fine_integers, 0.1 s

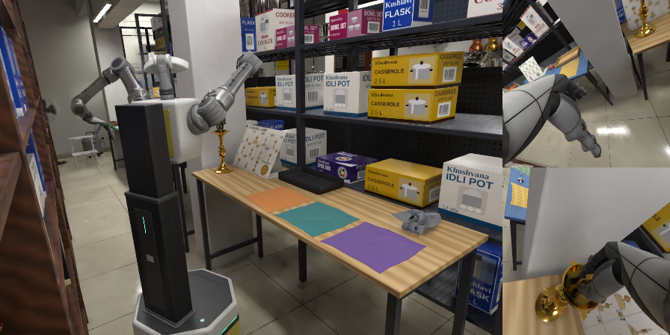R 566 134 276, 0 0 -100, 92 39 0, 14, tips 16 36 134, 26 62 135, 6 70 135, -11 47 60. L 100 652 269, 0 0 -100, -100 0 0, 104, tips 9 10 133, 25 -112 135, 7 -113 135, -11 -113 131. Base. Camera -986 -1153 597, 79 54 -28, 55 -83 -6
56560,13360,27644,17321,26208,76,1411,1613,3561,13372,2578,6203,13498,569,6982,13544,-1074,4702,6025,10004,65247,26909,22192,-22191,2,10370,877,988,13310,2492,-11248,13484,652,-11252,13532,-1134,-11315,13132,0,0,0

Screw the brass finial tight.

56662,13069,27651,17664,25981,54,46,2087,7124,11707,2218,4649,12815,599,4806,12524,-1072,4709,6024,9985,65192,26951,22189,-22188,3,10370,877,986,13311,2492,-11248,13484,652,-11252,13532,-1134,-11315,13132,-1,12,1
